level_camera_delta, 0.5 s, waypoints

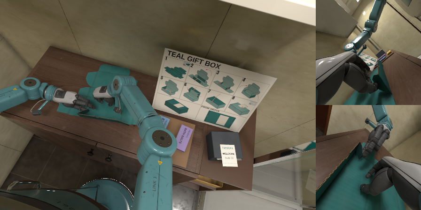R -176 780 373, 1 100 0, -95 1 30, 12, tips 15 27 124, 15 66 125, 7 43 74. L -239 745 327, 66 75 -9, -74 67 10, 29, tips 15 -16 124, 15 -77 125, 6 -43 74. Base. Camera 797, 8 90 43, 100 -8 0

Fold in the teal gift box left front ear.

R504514496498500497501t500501500i501502501m500500500 L511503480500505500499t501498500m500500500
